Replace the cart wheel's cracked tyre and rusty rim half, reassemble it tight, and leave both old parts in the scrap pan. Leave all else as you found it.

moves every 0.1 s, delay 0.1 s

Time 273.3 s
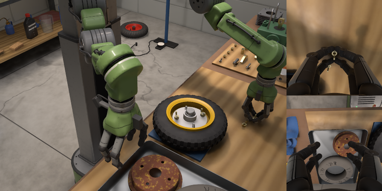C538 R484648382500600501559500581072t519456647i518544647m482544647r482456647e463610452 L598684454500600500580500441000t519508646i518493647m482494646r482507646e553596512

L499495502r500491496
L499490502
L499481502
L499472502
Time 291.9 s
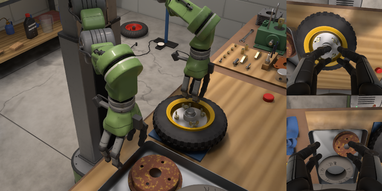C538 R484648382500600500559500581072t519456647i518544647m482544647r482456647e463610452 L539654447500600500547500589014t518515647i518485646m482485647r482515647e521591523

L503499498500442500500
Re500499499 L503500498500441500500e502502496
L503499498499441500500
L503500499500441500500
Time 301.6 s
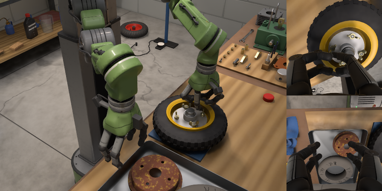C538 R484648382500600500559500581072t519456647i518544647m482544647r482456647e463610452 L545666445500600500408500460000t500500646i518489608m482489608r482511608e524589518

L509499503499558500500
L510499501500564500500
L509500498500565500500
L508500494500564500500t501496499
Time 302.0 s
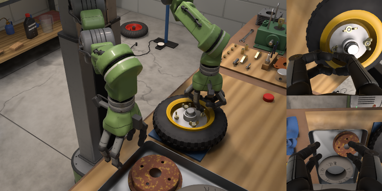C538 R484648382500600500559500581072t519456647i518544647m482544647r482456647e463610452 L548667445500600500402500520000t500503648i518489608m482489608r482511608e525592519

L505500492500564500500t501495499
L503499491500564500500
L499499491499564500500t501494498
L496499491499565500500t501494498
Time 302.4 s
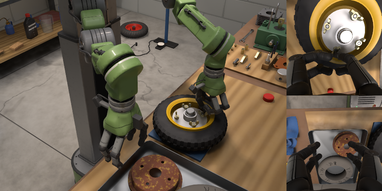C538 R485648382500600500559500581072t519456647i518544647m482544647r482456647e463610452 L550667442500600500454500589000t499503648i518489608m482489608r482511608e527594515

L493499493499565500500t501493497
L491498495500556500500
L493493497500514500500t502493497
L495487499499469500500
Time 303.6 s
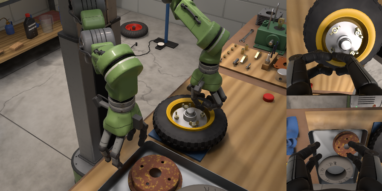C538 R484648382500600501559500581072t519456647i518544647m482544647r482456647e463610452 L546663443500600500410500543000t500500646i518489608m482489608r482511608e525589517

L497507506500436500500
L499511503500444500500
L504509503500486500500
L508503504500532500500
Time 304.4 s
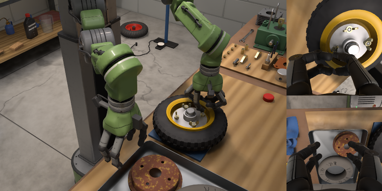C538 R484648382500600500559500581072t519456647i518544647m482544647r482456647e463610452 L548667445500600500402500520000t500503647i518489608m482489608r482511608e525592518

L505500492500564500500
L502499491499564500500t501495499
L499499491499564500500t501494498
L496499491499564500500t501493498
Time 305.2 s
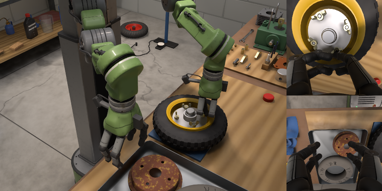C538 R485648382500600500559500581072t519456647i518544647m482544647r482456647e463610452 L549667440500600500538500593000t499500647i518489608m482489608r482511608e526596513

L496488504500442500500t502495498
L496493507500436500500t501500500
L496497509500436500500t500504501
L497498509500436500500
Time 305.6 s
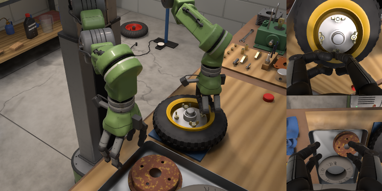C538 R484648382500600501559499581072t519456647i518544647m482544647r482456647e463610452 L547663440500600500478500598000t501495645i518489608m482489608r482511608e525592514

L497499508500436500500
L497499508499437500500t499502500
L496501508499436500500
L496502508500436500500
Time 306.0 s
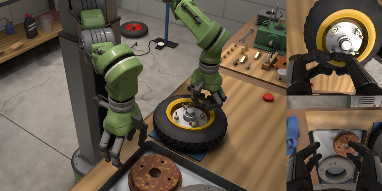C538 R484648382500600501559500581072t519456647i518544647m482544647r482456647e463610452 L546663443500600500410500543000t501499646i518489608m482489608r482511608e525589517

L497507506500436500500
L499512504500445500500
L504509503500486500500
L508503503500532500500
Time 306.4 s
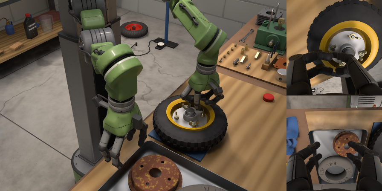C538 R484648382500600500559500581072t519456647i518544647m482544647r482456647e463610452 L545666445500600500408500460000t500500646i518489608m482489608r482511608e524589518

L510499502500558500500
L510500500500563500500t501498500
L509500497500564500500t501496499
L507500495500564500500
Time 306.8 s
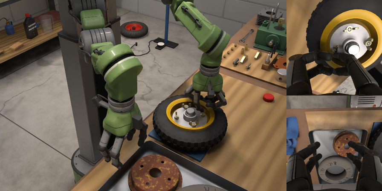C538 R484648382500600500559500581072t519456647i518544647m482544647r482456647e463610452 L548667445500600500402500520000t500503647i518489608m482489608r482511608e525592518

L505499492499564500500t501495499
L503499491499565500500t501495499
L499499491500564500500t501494498
L496499491500564500500t501494498
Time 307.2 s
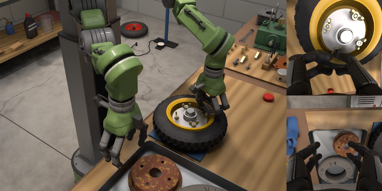C538 R485648382500600500559500581072t519456647i518544647m482544647r482456647e463610452 L550667442500600500454500589000t500503648i518489608m482489608r482511608e527594516

L493499493500564500500t501494498
L491498495499556500500t502494497
L493492497499515500500t502494497
L496487500499469500500
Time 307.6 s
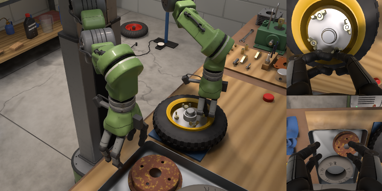C538 R485648382500600500559500581072t519456647i518544647m482544647r482456647e463610452 L549667440500600500537500593000t500501647i518489608m482489608r482511608e526596513

L496487503500443500500
L496493507500437500500t500501501
L496497508500436500500t499503502
L497499508499440500500t499504502
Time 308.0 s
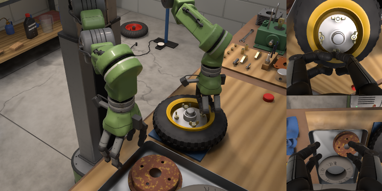C538 R484648382500600501559499581072t519456647i518544647m482544647r482456647e463610452 L547663440501600500478500598000t501496645i518489608m482489608r482511608e525592514

L498500506500461501500
L499499503500484501500
L500499501500497500500
hold
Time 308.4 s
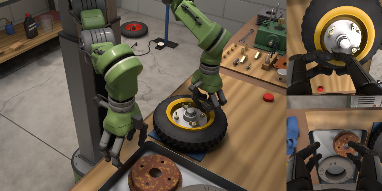C538 R484648382500600500559500581072t519456647i518544647m482544647r482456647e463610452 L546663442500600500428500570000t500500647i518489608m482489608r482511608e525590516

hold
Re500499499 L498499505500475500500e499512504
L496499508500450500500
L496501510500438500500
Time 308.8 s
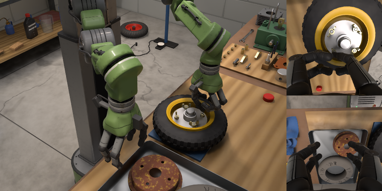C538 R484648382500600500559500581072t519456647i518544647m482544647r482456647e463610452 L546663442500600500421500561000t500500647i518489608m482489608r482511608e525592516

L496501508499437500500
L497507505500437500500
L499511503500445500500
L504509502500486500500
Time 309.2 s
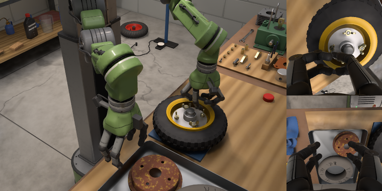C538 R484648382500600500559500581072t519456647i518544647m482544647r482456647e463610452 L545665445500600500403500478000t500500647i518489608m482489608r482511608e524591519

L508504504500531500500
L510499502500558500500
L510499501500564500500
L509499498500564500500
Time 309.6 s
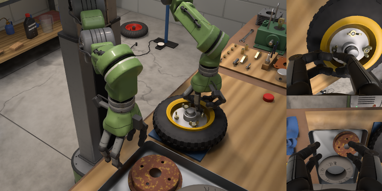C538 R484648382500600501559500581072t519456647i518544647m482544647r482456647e463610452 L547667445500600500400500497000t500503648i518489608m482489608r482511608e525592519

L508500495499564500500t501495498
L506500492499564500500
L503499491499565500500t501494498
L499498491500564500500t501494498
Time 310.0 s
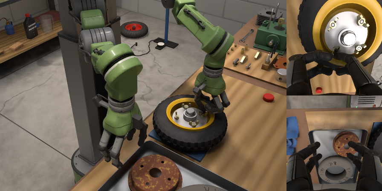C538 R484648382500600500559500581072t519456647i518544647m482544647r482456647e463610452 L550667443500600500435500576000t500503648i518489608m482489608r482511608e527595517

L496499491500564499500t501493497
L493499492499564500500t501493497
L491498494499556500500t501492497
L493492497499515500500
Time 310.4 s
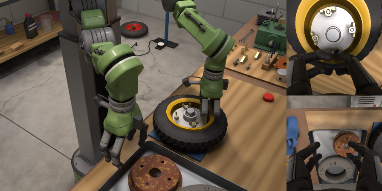C538 R485648382500600500559500581072t519456647i518544647m482544647r482456647e463610452 L549668440500600500519500598000t500502647i518489608m482489608r482511608e527597514

L496487500499469500500
L496488504500442500500
L496494508500437500500t500501501
L496497508500437500500t500504502
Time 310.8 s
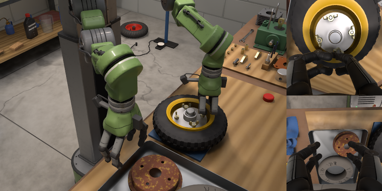C538 R484648382500600501559499581072t519456647i518544647m482544647r482456647e463610452 L548664439500600500500500600000t501495645i518489608m482489608r482511608e526595514

L497498509500436500500t500505502
L497499509500436500500
L496500508499436500500
L496501508499437500500
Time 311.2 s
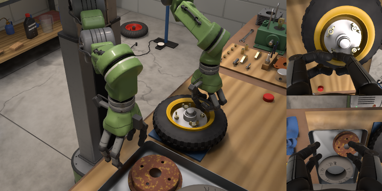C538 R484648382500600501559500581072t519456647i518544647m482544647r482456647e463610452 L546663442501600500422500562000t501500647i518489608m482489608r482511608e525591516

L496502508500436500500
L497507506500436501500
L499510503500445500500
L504508503500486500500
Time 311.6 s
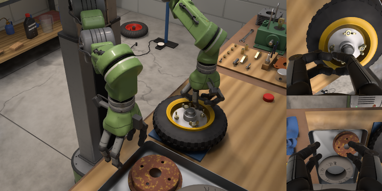C538 R484648382500600500559500581072t519456647i518544647m482544647r482456647e463610452 L545665445500600500403500477000t501500647i518489608m482489608r482511608e524589518

L508503503500532500500
L510500503500558500500
L510499501500563500500
L509499497500564500500t500497499
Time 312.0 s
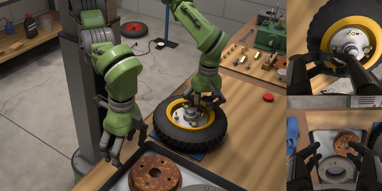C538 R484648382500600500559500581072t519456647i518544647m482544647r482456647e463610452 L547667445500600500400500497000t500503648i518489608m482489608r482511608e525592519

L508500494499564500500t500495498
L506500492499565500500
L503499492500565500500t501493498
L499498491500564500500
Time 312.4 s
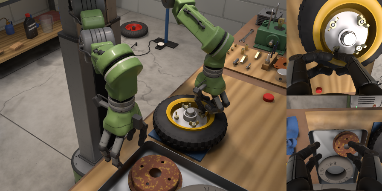C538 R484648382500600500559500581072t519456647i518544647m482544647r482456647e463610452 L550667443500600500436500576000t499503648i518489608m482489608r482511608e527594516

L496498491499564500500t501493497
L493498492499564500500t501493497
L492497494499556500500
L493492497499515500500t502493497
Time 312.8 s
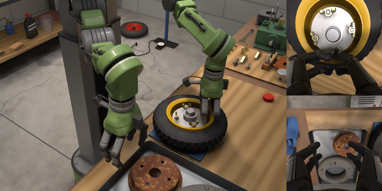C538 R485648382500600500559500581072t519456647i518544647m482544647r482456647e463610452 L549667440500600500520500598000t499501647i518489608m482489608r482511608e527596514

L496488500499469500500
L496489503500442500500
L496494507500436500500t500501501
L496497509500436500500t499504502
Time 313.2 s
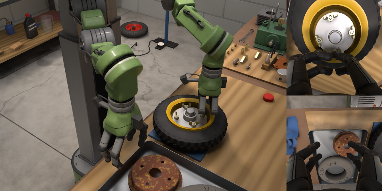C538 R484648382500600501559499581072t519456647i518544647m482544647r482456647e463610452 L548664439500600500500500600000t501495644i518489608m482489608r482511608e526594514

L497498509500436500500t499505502
L497499509500436500500
L497499508500437500500
L496501508500437500500
